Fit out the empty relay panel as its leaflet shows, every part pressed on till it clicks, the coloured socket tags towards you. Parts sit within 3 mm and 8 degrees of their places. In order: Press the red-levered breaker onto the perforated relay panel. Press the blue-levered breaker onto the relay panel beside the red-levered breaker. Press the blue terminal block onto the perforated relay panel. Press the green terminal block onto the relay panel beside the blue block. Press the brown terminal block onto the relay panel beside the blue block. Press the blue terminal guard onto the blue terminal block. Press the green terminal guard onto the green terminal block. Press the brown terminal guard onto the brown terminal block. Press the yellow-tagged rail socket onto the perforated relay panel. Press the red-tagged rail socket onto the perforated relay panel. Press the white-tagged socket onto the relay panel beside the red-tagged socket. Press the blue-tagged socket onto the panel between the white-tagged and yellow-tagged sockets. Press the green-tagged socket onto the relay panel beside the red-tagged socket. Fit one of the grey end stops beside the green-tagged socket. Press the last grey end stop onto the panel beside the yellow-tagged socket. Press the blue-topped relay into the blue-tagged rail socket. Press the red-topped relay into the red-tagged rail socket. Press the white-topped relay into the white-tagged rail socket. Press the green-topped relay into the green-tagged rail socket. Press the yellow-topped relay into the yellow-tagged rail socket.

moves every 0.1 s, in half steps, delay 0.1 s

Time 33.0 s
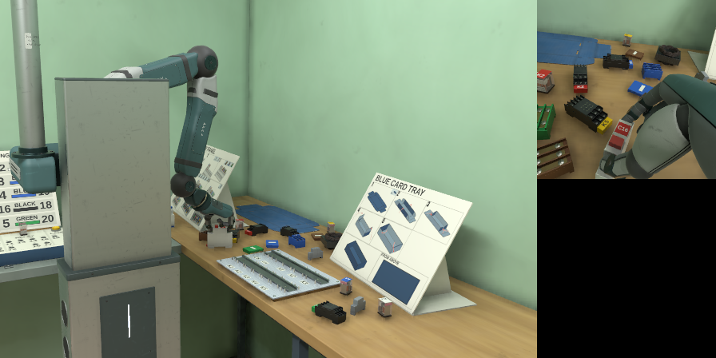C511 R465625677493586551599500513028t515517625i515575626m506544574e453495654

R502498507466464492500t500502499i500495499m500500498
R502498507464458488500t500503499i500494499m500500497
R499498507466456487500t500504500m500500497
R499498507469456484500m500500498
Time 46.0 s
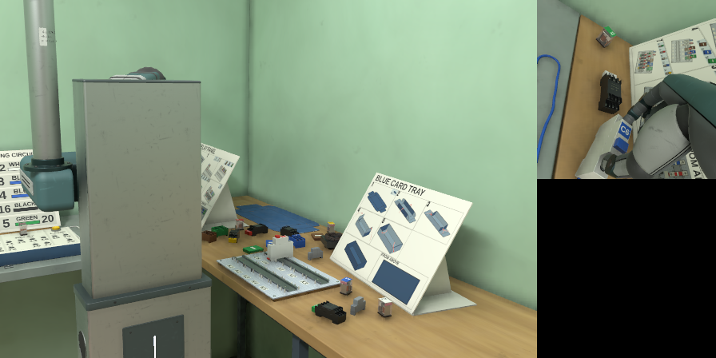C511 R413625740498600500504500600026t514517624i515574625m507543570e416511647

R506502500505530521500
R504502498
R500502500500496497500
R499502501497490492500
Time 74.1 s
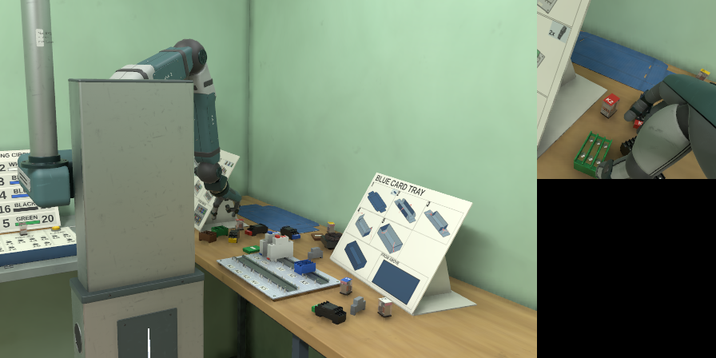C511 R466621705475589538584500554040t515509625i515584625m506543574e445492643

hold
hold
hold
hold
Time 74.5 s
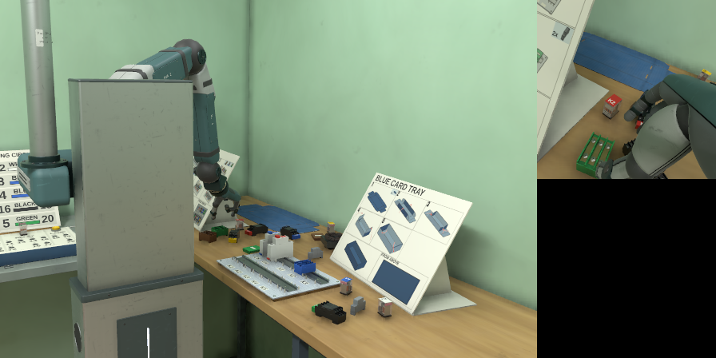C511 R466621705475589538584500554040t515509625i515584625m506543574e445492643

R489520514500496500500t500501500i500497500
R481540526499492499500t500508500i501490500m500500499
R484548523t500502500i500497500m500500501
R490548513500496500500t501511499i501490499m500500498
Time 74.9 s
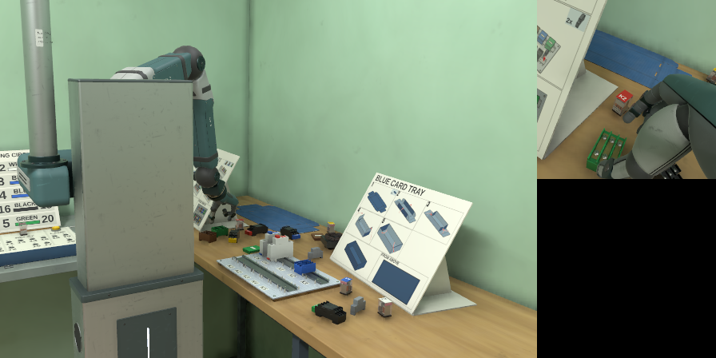C511 R463627708474590536582500557033t515512625i515578625m506543573e444496646

R496542504t500498500i500505500m500500501
R499532501
R500518500t499495500i499507500
hold
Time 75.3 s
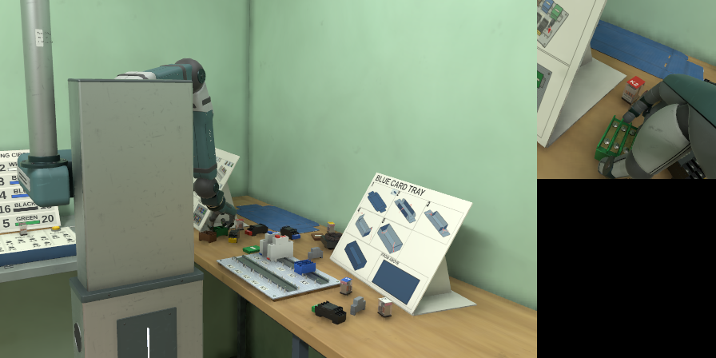C511 R462635709474590536582500558035t515512625i515581625m506543574e444505648

Ri500501500
Ri500499500
R500500500500500500500t500506500i500494500
Rt500505500
R500500500499498499500i500495500
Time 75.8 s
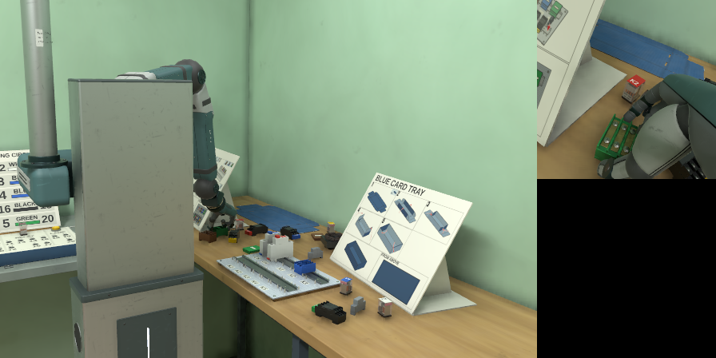C511 R462635709474590536582500558035t515512624i515581625m506543574e444505648

R500498503491488492500t500504500i500496500
R499498504483478486500t500501500i500498500
R497498506477466481500t500502500i500497500m500500498
R497498506475458474500t500503500i500496500m500500497
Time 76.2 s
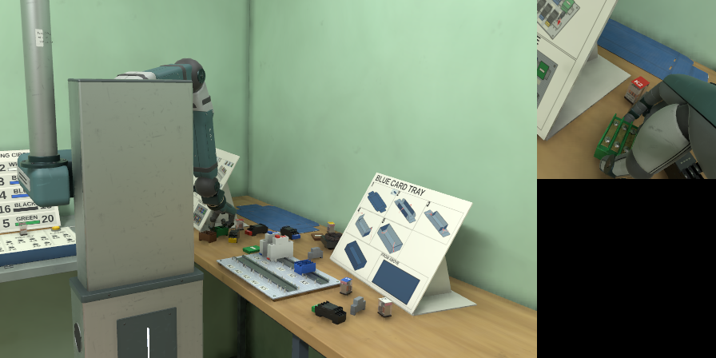C511 R462635710476593528576500565029t515516625i515577625m506543574e444504648

R496498504477454472500
R494498506478452471500t500504500m500500497
R494500506482452469500t500504499
R493500504485452469500
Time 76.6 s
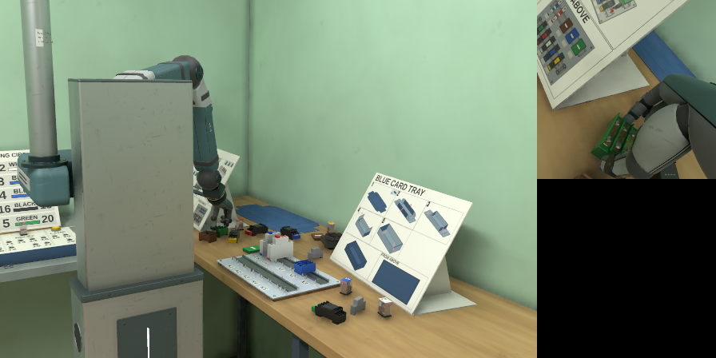C511 R462635710491600505550500586028t515516625i515576625m506543571e442502648

R493500502489452468500
R493500502494452466500
R493502499494454466500
R493502499495458468500
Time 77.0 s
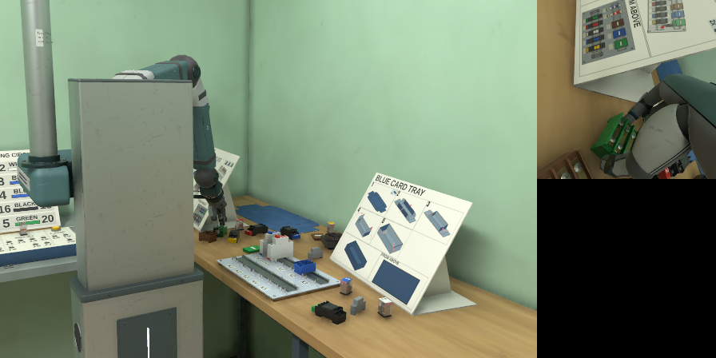C511 R462635710516599498516499599028t515516624i515576625m506543570e440502649

R493502499499466472500
R496502499501478482500
R501502499502506504500
R504500501501528523500
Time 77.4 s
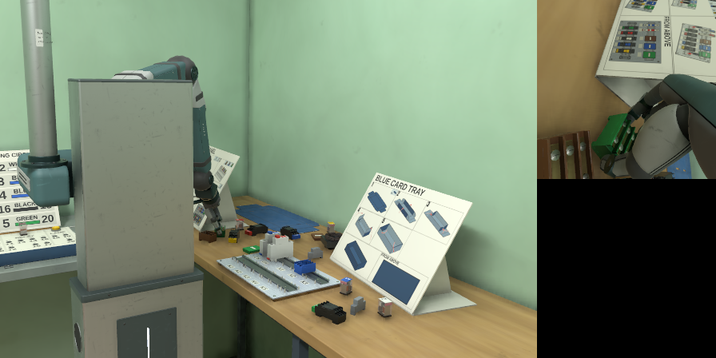C511 R461636710535593503491500600028t515516624i515576625m506543570e438503650

R504500501499524521500
hold
hold
R500500500t500505500i501494499
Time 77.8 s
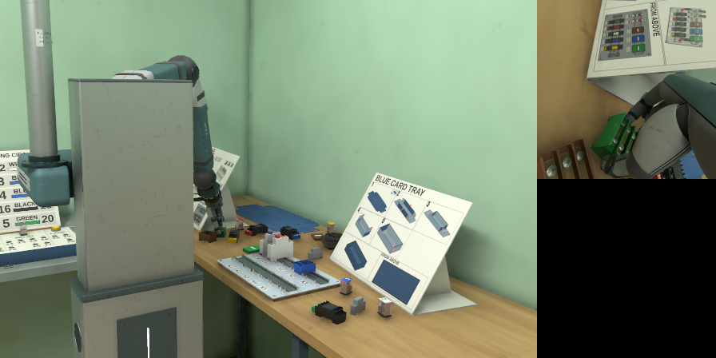C511 R462636710524597499505500600028t515516624i515576625m506543570e439502650

R500494500t501512499i502488498m500501499
R501474499500500500500t502520497i503480496m500500498
R506448497t502523495i503478495m500500497
R517420485500504500500i502477495m500500497
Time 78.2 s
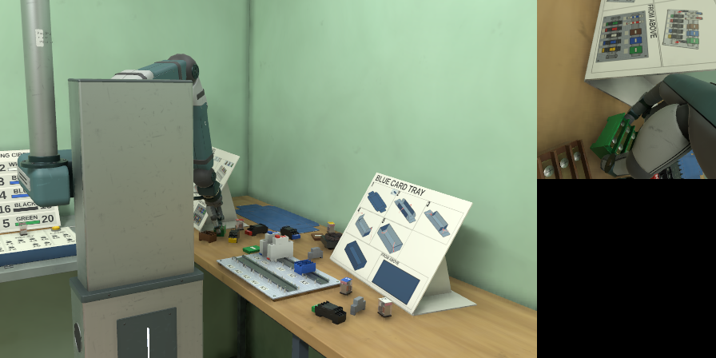C511 R462633710524597499505500600027t515517624i516575625m506544569e439500649

R532402472500508500500t502523495m500500497
R553406454500514500500m500500497
R572422433499518501500m500501497
R583446416499522501500
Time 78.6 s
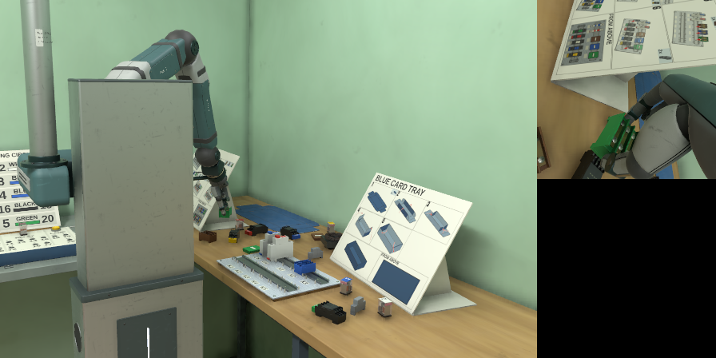C511 R468615704524597498511499599026t515518624i515575625m506544565e441483641

R588468405500524500500
R587484398499526499500
R584494392497526500500
R582498388499528499500
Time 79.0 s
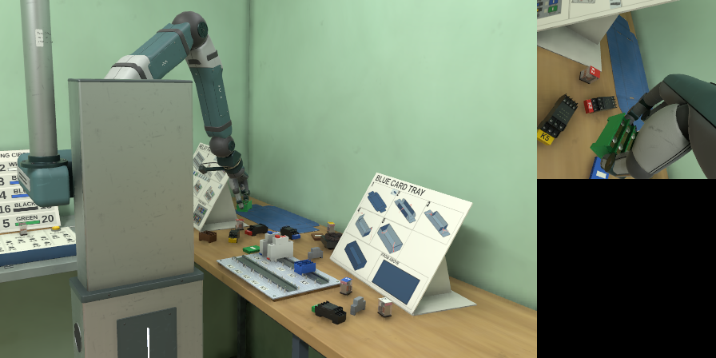C511 R485606685523597494528500596027t515518624i515575625m506545563e449474630

R581500386499528499500
R579502385499528499500
R579500385499530499500
R578500384500530500500
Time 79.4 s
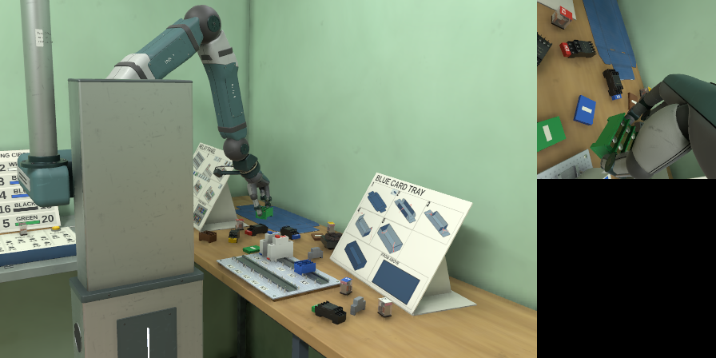C511 R502606661522597489547500588027t515518624i515575625m506545563e459471619

R578500384499530499500
R578502384499530499500
R577502382499530499500
R574508380499530499500
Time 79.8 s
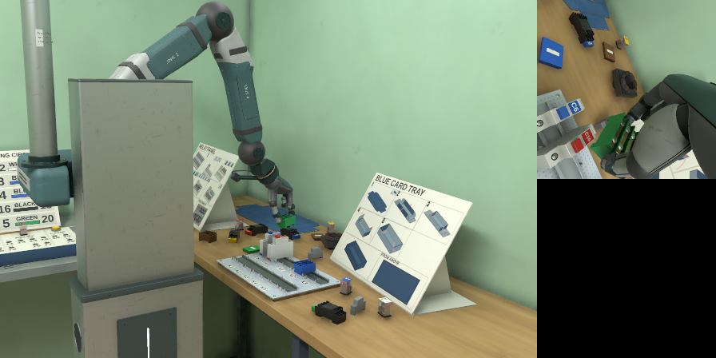C511 R517606637519597484566500576027t515518624i515575625m506545563e468471607

R568518380500530500500
R558536387500528500500
R547552399499522499500
R532566423499516499500
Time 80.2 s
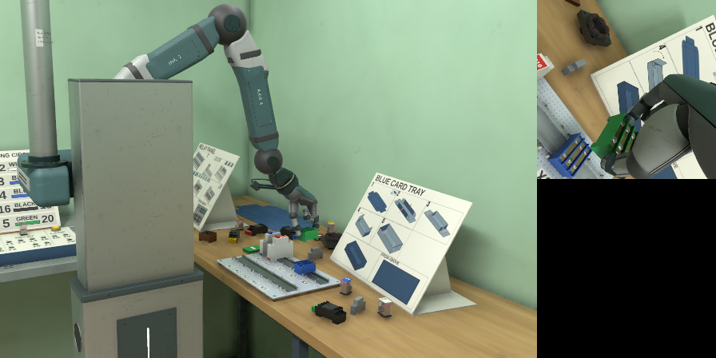C511 R531610613514597481580500559027t515518624i515575625m506545563e476475595

R519570451499510499500
R509562473
R504548487500502500500
R500528494
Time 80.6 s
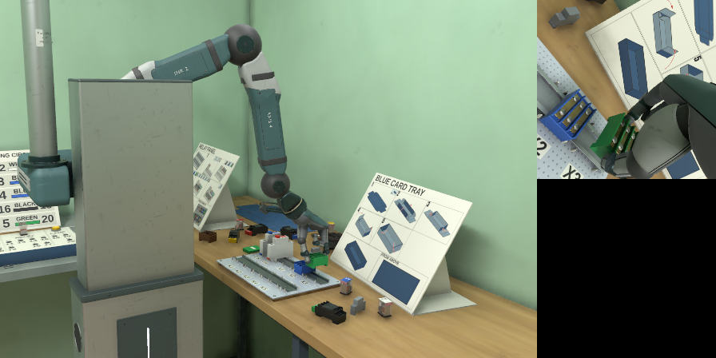C511 R536624602513597479585500553027t515518624i515575625m506545563e485487590

hold
R500500500
hold
hold
R503504500
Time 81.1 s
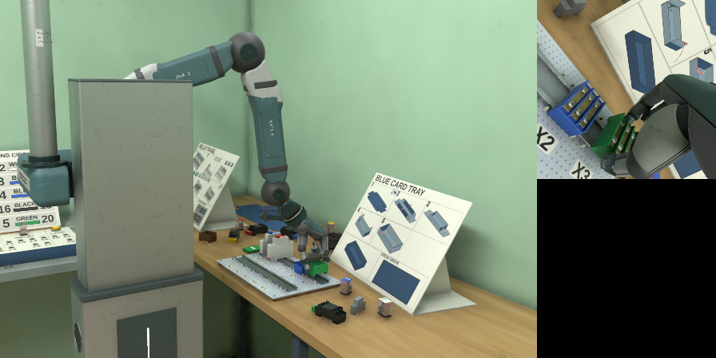C511 R536628601513597479585500552027t515518624i515575625m506545563e487490590

R504510501
R503512500
R500512500
R500510500
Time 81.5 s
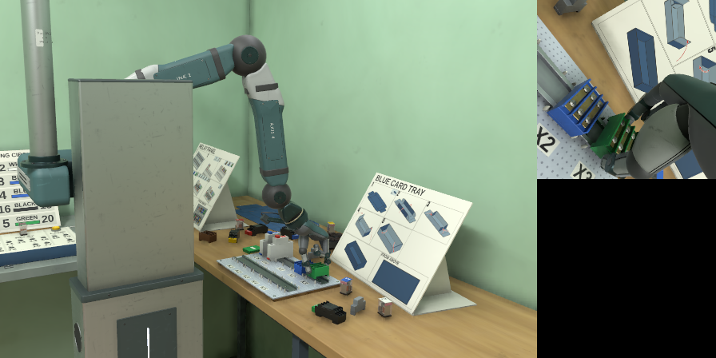C511 R536630601513597479585500552027t515518624i515575625m506545563e487492590

R500510500
R500514500
R500516500500500500500
R500520500
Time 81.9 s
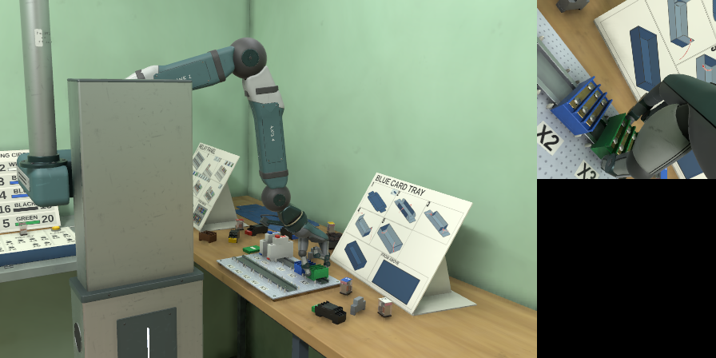C511 R536631601513597479585500552027t514517624i514574625m506545563e488493590

R500522500
R501520501
R500514500
R499504501
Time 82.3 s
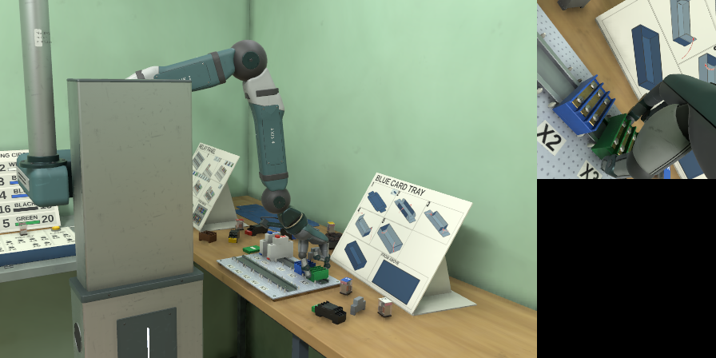C511 R536632601513597479585500552027t514517624i514573625m506545563e488495590

R499496501
R500496500
hold
hold
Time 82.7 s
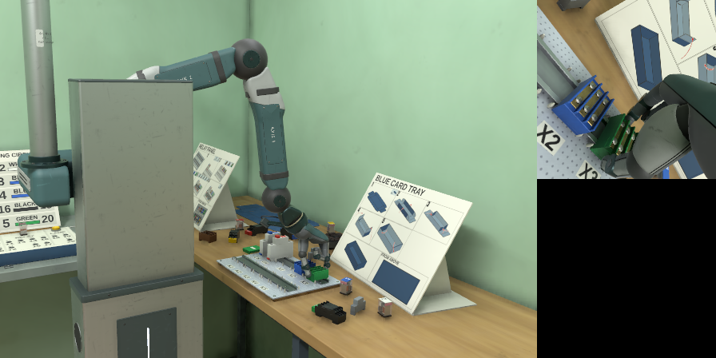C511 R536632601513597479585500552027t514517624i515574625m506545563e488494590

Rt501512498i502489498
R500496500t500499500i500499500
R500474500t500498500i500502500
R500450500t500496500i500504500
R500448500t500493500i500510500m500499503
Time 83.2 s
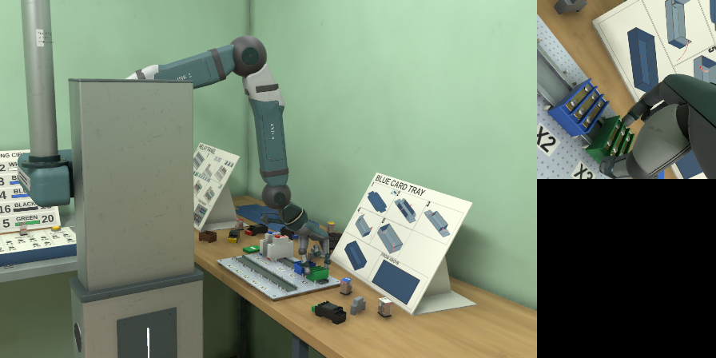C511 R537628602513597479585500552031t515514624i515575626m506545563e487492590

R499462499t500495500i500508500m500500506
R500482500m500500506
R500494500t501500500m500500506
Rm500499505
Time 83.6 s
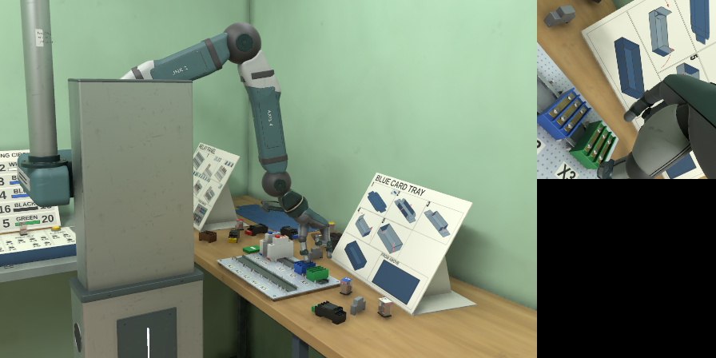C511 R536621602513597479585500552040t514509624i515584626m506544569e484485589

Rm500499504
R499496501t500505500i500496500m500500503
R496472510504502501500
R489446523507504504500i500495500
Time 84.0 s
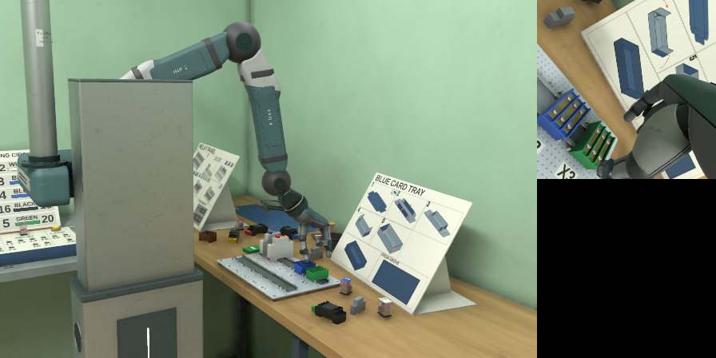C511 R536620602513597479585500552036t515512624i515582626m506543574e484484589

R470438552509502505500
R451444580510496507500t500509499i501491499m500500498
R436460599510492507500t500503500i500496500m500500499
R426478606510488507500t500499500i500501500m500500501
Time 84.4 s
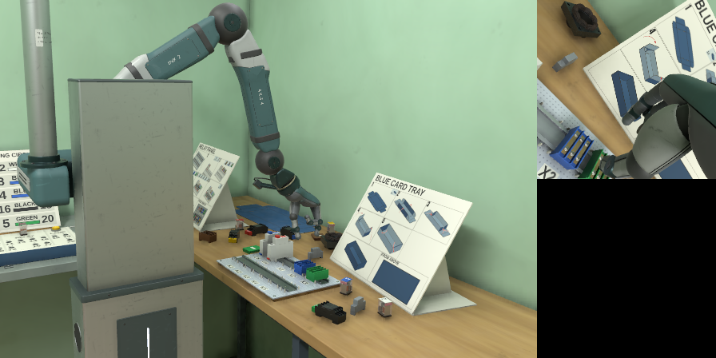C511 R528608615509599486585500553026t515518624i515575625m506544573e476473594

R417492607509486508500m500500501
R413498605509484508500t500498500i500503500
R409500607509484508500
R409500607507482510500
